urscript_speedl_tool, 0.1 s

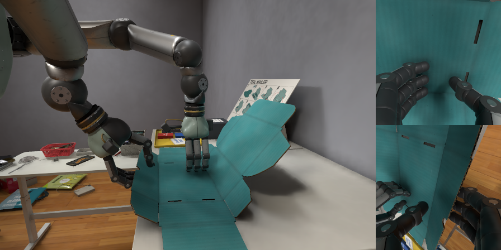R -116 211 464, 52 81 27, -72 58 -38, 32, tips 0 -25 145, 23 29 148, 0 25 147, -23 23 147. L 18 247 579, 0 100 0, -15 0 99, 30, tips 0 25 145, 23 -22 145, 0 -22 146, -23 -23 146. Base. Camera 269, 0 22 98, 100 1 0

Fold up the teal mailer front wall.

speedl(in_tool([0.033, -0.094, 0.011, 0.15, 0.01, -0.01]), a=5) # right
rq_move(195) # right
set_thumb([0.000, 0.000, 0.000]) # right
set_index([0.000, -0.017, -0.008]) # right
set_middle([0.000, -0.013, -0.005]) # right
set_ring([0.000, 0.000, 0.000]) # right
speedl(in_tool([0.000, 0.000, 0.000, 0.00, 0.00, 0.00]), a=5) # left
rq_move(206) # left
set_thumb([0.000, -0.029, -0.011]) # left
set_index([0.000, 0.027, -0.008]) # left
set_middle([0.000, 0.029, -0.011]) # left
set_ring([0.000, 0.015, -0.005]) # left
set_base([0.000, 0.000, 0.00])
